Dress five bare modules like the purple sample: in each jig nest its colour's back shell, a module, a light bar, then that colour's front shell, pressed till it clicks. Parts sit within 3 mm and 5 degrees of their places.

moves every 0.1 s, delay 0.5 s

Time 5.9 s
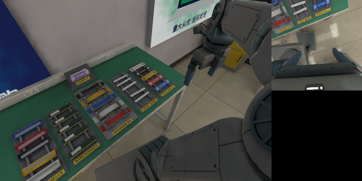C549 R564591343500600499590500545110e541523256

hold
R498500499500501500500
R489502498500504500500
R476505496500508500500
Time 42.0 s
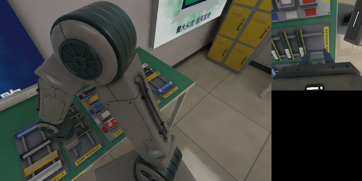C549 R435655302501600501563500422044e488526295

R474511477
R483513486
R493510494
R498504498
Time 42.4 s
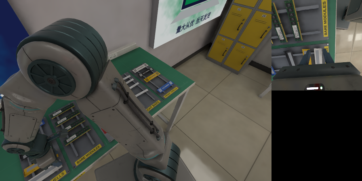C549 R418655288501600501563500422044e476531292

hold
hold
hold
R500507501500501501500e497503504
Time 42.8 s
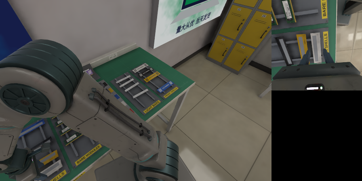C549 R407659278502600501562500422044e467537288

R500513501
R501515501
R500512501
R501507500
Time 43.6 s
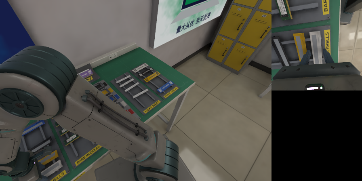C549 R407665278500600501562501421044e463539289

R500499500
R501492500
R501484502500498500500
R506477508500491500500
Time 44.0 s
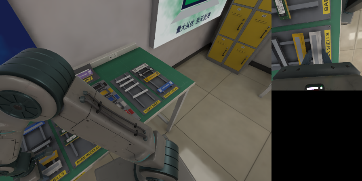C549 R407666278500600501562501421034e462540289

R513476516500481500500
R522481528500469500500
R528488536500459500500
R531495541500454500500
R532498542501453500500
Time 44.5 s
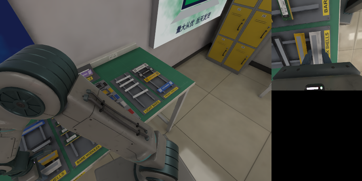C549 R407662278500600501563501422034e464538289

R532499541501453500500e528493527
R532500541501453500500
R532500542500453500500
R532500541500453500500
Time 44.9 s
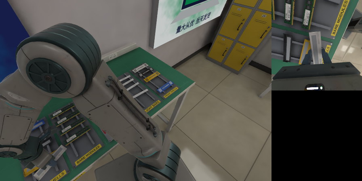C549 R416655289500600501591501458034e474533295

R533500541501453499500
R533500542501453499500
R532500542501453499500
R532500542500453499500
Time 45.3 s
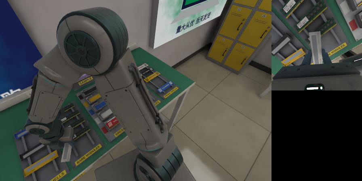C549 R429655306499600501598501521034e485530305

R533500541500453499500e534505525
R533500541500453500500e537507525
R533500542501453500500e538509524
R532501541501453500500
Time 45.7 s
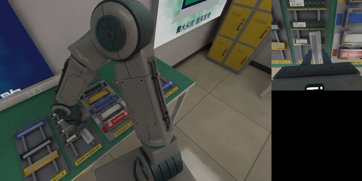C549 R442655322499600501565500576034e497529314

R530504538501453499500
R526508534501455499500
R518512525501466499500
R511514515500478499500
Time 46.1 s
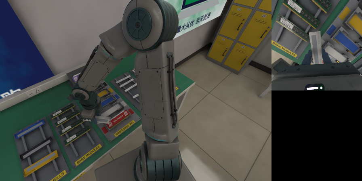C549 R455655338500600500506500600034e511531324

R505510505500490500500
hold
hold
R500500500
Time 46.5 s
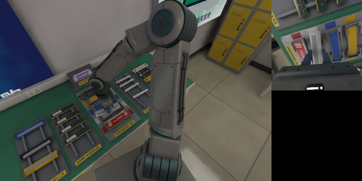C549 R466657353501600500446500584034e525536333

hold
R500502500
R500506499
R500510499
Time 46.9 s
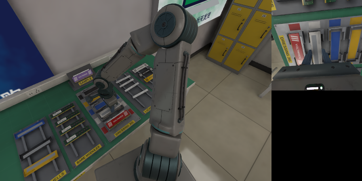C549 R468661355501600500435500576034e528540338

R499512500
R500510500
R500507500
R500503500
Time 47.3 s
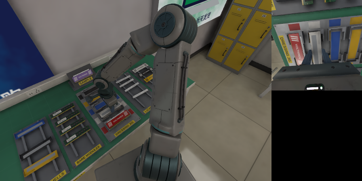C549 R468661355501600500436500577034e527540338

hold
hold
R500500500500500500510
R500500500500500500507
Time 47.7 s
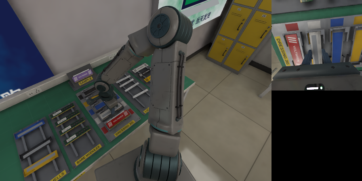C549 R468666355501600500436500577034e526542340

hold
hold
R500495500
R500484500
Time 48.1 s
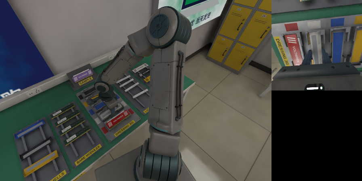C549 R468666355501600500436500577044e525542341

R499478499500504500500
R496479496500513500500
R491485491499525500500e493489485
R485489486499536500500e483488484
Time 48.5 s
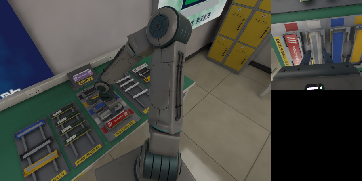C549 R468666355501600500436501577041e525542341

R481492482499543500500e476488483
R479495480500546499500e472488482
R478497479500546499500e472491483
R478498479500546500500e473493484
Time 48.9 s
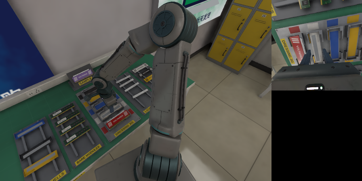C549 R467658354501600500445500583041e526538336

R477499479500546500500
R478500479499547500500
R478500479499547500500
R478500479500546500500
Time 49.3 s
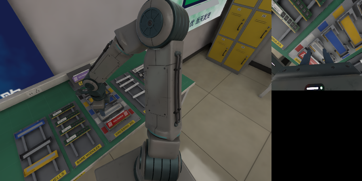C549 R459655347501600500501500600041e518533329

R477500479500546500500
R477500479500546500500
R478501480500546500500
R478501479500546500500e480501487
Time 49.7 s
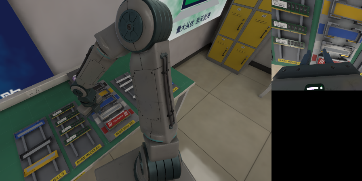C549 R451655339501600499560500580041e507531323

R479503480500547500500e480502489
R481504482500547500500e480502488
R484506484500546500500e480503487
R486507487500546500500e481503487
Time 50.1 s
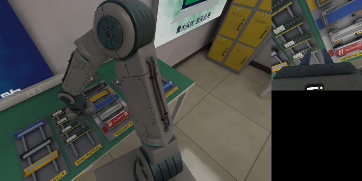C549 R441655331501600500596500528041e498530316

R490508491501540500500e484504490
R494508495501528500500e488504494
R498507497500515500500e492503498
hold
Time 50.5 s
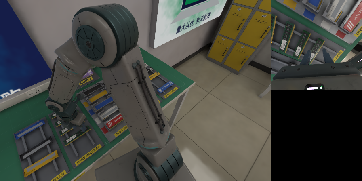C549 R433657323500600500594500465041e489530311

R500501500
R500500500500500500500
hold
R500501500
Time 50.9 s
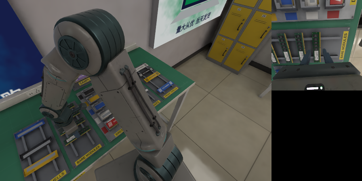C549 R430659320501600501567500425041e483531307

R501507500
R501513500
R500514500
R500512500
hold
R500503500
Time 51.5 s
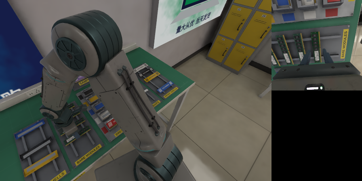C549 R429660320501600501565500424041e482532307

hold
R500500501500500500480
hold
hold
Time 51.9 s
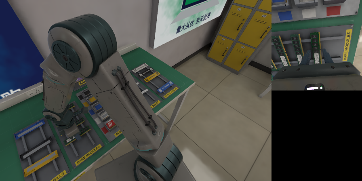C549 R429665320501600501565500424041e478534308

hold
R500496500
R500488500
R505481504
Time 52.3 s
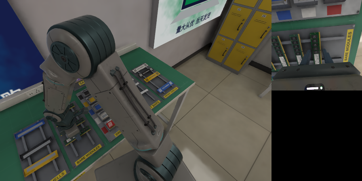C549 R429666320501600501565500424036e478535309

R514476511501500499500
R525479521
R534486530
R540494536501500499500
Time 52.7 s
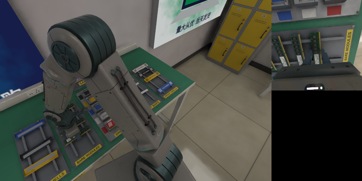C549 R430665320501600501565500424030e478534308

R543498538
R543500538
R543500538501500499500
R542502536501500498500
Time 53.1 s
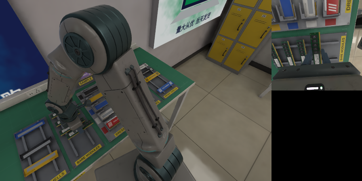C549 R436657326501600502565500424030e486530306

R539506534e515502514
R532511528e510505517
R522515519501500499500e503507517
R511512510e497505511
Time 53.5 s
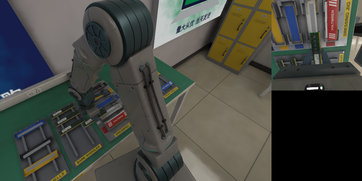C549 R453656340502600502565500424030e495527309

Re497503506
R501501501
hold
hold
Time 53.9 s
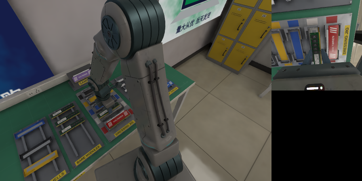C549 R467659352503600502565500424030e501528314

R500504500
R500507500500500499500
R499507500
R498504499500500500500
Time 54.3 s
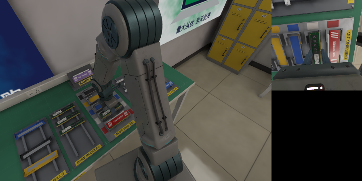C549 R469661354504600503565500424030e501529317

R499502499499500502500
R500503500498500504500
R500504500497500503500
R501504500
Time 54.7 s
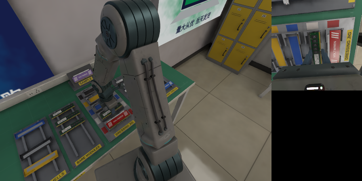C549 R469663354505600503565499424030e500530318

R500503500
hold
hold
R500500500500500500510
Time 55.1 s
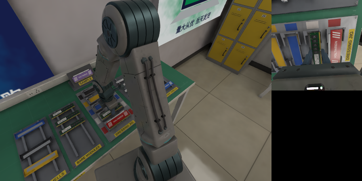C549 R469664354502600502565500424030e500531320

R500500500500500500507
hold
hold
R500499500
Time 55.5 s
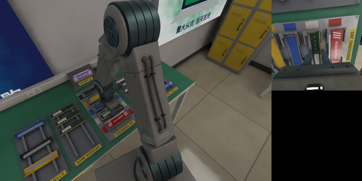C549 R469665354502600501565499424030e500531321

R500492500
R502483502
R511477508500501501500
R521477516500502501485
R533484526500502500500
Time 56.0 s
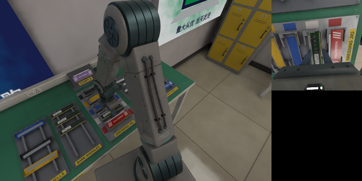C549 R469665354502600501565499424037e501531321

R540491532500502499500
R544497535500502500500
R546499535500502500500
R546501535500502500500
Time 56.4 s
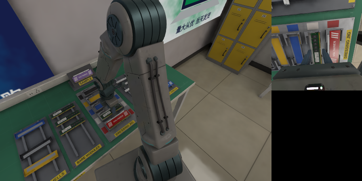C549 R470660355501600501565500424037e504529318

R545501535500503500500
R542504533e520510518
R539506531500502500500e519511519
R529511523500502499500e513511518
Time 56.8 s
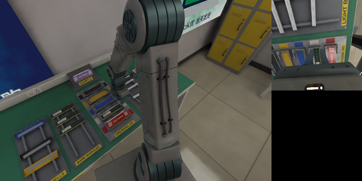C549 R487655368501600500562500422022e514528319

R518513514500502499500
R508510506
R503504502501501500500
hold
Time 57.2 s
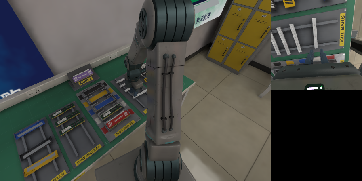C549 R503656380501600500560500420022e519531324

hold
hold
R500505500
R500509499
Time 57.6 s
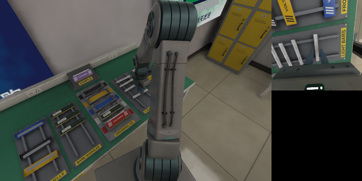C549 R512660387501600499558499418022e523534331

R500512499
R500511500
R500507500
hold
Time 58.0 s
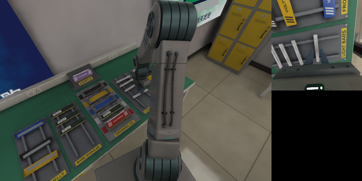C549 R512660387501600500557500418022e523534331

hold
R500500500500500500485
hold
hold
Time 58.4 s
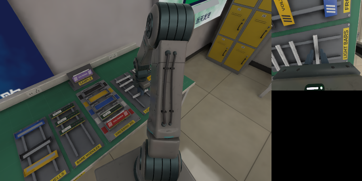C549 R512664387501600500557500418022e523536334

hold
R500499500
R500492500
R498484499
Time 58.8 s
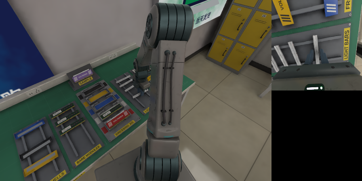C549 R512665387501600500557500418017e523536334

R489479493500499500500
R477479486501498499500
R464485478
R456491473501498498500
R452497470500498499500
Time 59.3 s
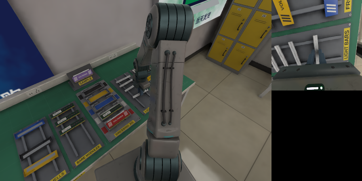C549 R512664387501600500557499418013e523536333

R451499470500497499500
R451500470501498499500
R451501470501498499500
R453503472501498499500e480500494
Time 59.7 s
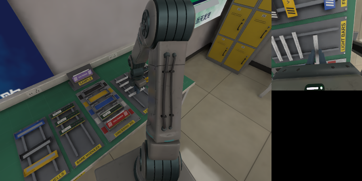C549 R504656382502600502559500419013e519531325

R457506474500497499500
R469510481500498499500
R480512487501498499500
R491510494
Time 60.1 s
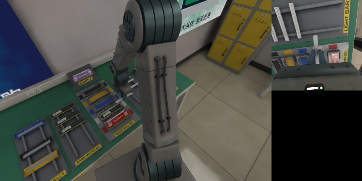C549 R484655370504600503561500421013e509529319

hold
R500500501
hold
hold
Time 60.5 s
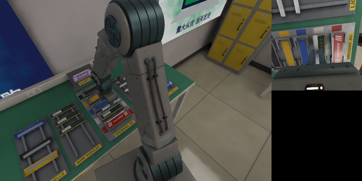C549 R467658360506600504564499423013e501530318

hold
R500503501
R500505501
R500506500
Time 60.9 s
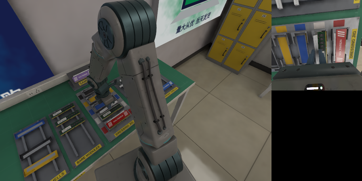C549 R465660359506600505564500424013e498531319

R499505499
R499505498499500501500
R499506500499500502500
R500505501497500503500
R500503501497500504500
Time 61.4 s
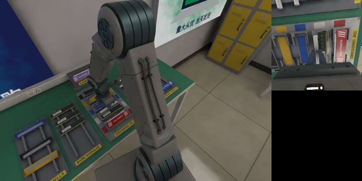C549 R465661359506600505564500424013e498531320

hold
hold
hold
R500500501500500501510
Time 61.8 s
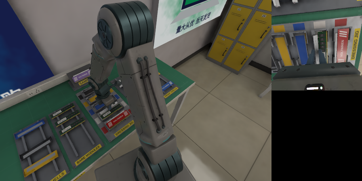C549 R465663359505600504565500424013e497532321

R500500501500500501507
R501499500
R500494499
R501487501
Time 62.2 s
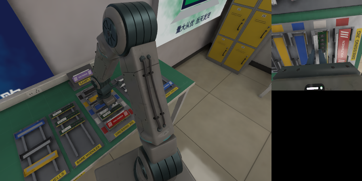C549 R465664359502600501565500424013e499533323

R506481512
R513479525500500500524
R521484539
R525491548
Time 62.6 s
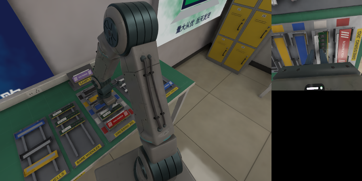C549 R465664359501600501565500424020e500533323

R527497553
R528500553
R528500553e515516528
R527500553e516518528
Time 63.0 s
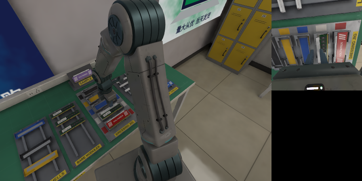C549 R467658364501600501565500424028e504531321

R527500553
R527500553
R528500553
R528500553
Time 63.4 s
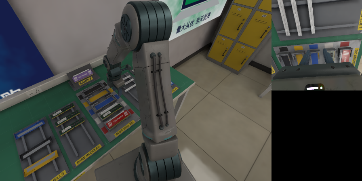C549 R478655383501600500565500424044e509534329

R528500553
R527500553
R528500553
R528501553
